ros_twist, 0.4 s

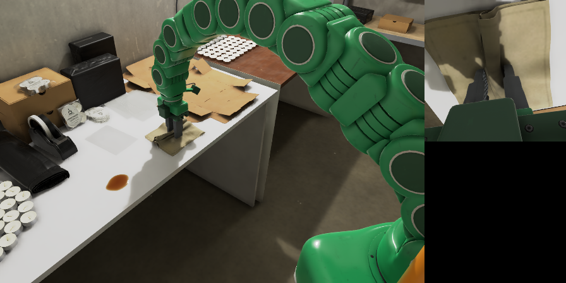R 662 434 764, -1 0 -100, 76 65 0, 25. Camera -197 413 1398, 78 -9 -62, -12 -99 1

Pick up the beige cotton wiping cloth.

twist: {linear: {x: -0.016, y: -0.015, z: 0.000}, angular: {x: -0.01, y: 0.00, z: 0.00}}
gripper: {position: 0.008}
